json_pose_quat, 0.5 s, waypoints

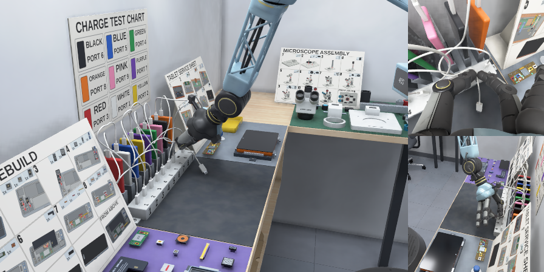R 790 -130 88, 54 -47 -70, -65 -76 1, 0, tips 0 -10 176, 30 125 157, 0 12 178, -30 125 157. Base. Camera 640 1054 574, 7 -93 -36, -100 -8 1
{"arm": {"position": [0.790, -0.130, 0.088], "rotation": [0.137, 0.866, -0.316, 0.363], "gripper": 0.000, "thumb": [0.000, -0.010, 0.176], "index": [0.030, 0.125, 0.157], "middle": [0.000, 0.012, 0.178], "ring": [-0.030, 0.125, 0.157]}, "base": [0.000, 0.000, 0.000]}

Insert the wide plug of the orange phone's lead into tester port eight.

{"arm": {"position": [0.803, -0.138, 0.095], "rotation": [0.113, 0.873, -0.227, 0.416], "thumb": [0.000, -0.007, 0.175], "middle": [0.000, 0.009, 0.177]}}
